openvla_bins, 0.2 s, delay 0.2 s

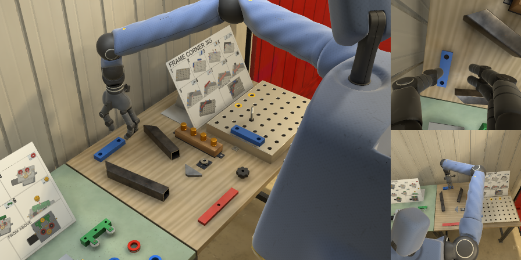R -282 -2 1819, 0 78 62, 88 29 -37, 56, tips 0 -40 176, 15 38 178, -15 38 178. Base. Camera 1238, 0 -78 -63

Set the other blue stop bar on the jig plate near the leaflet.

119 133 133 127 132 131 93 128 128 128 128 128 128 128 128 128 128 128 128
